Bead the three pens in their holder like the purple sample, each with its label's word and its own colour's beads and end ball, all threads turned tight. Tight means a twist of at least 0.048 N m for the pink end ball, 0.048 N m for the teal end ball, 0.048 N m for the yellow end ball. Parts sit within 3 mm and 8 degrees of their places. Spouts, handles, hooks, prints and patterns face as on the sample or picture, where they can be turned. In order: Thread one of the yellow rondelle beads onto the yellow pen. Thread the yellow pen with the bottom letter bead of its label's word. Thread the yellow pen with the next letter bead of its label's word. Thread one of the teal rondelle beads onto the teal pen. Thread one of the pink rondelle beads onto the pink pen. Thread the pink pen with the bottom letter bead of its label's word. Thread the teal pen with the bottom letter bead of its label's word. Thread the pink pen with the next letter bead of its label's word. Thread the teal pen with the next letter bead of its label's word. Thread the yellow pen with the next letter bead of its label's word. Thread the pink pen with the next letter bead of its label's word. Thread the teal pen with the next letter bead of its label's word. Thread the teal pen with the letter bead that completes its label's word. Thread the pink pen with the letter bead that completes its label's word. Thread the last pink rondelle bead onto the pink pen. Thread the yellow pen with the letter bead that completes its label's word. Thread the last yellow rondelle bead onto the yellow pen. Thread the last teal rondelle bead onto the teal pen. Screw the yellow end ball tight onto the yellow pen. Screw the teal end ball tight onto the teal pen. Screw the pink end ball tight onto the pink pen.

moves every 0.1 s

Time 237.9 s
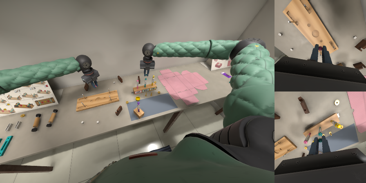C550 R521629403500600500600500499013e639554359 L422635376500600500554500584013e330564287 E483549

R499499499 L552491490500511500500e522502531
L553490490500511500500e524501532
L554490490500511499500e528500534
L553491490500510499500
L552491490500510500500
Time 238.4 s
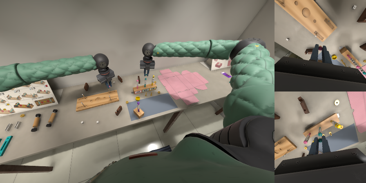C550 R521628403500600500600500499013e638554358 L451630371500600500570500571013e343562303 E483549

L551491490500511500500
L548491491500510500500e533500531
L541492492500508499500e530500526
L532493494500506499500e522500519
L518496496500504499500
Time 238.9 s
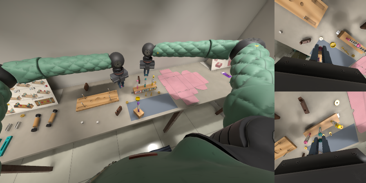C550 R521628403500600500600500499013e638554358 L474626367500600500580500559013e357561317 E483549

L506498497
hold
hold
hold
hold
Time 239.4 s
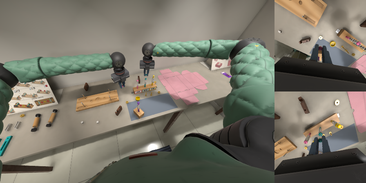C550 R521628403500600500600500499013e638554359 L474626367500600500581500559013e358561318 E483549

hold
R498498498 L498500498
hold
hold
hold
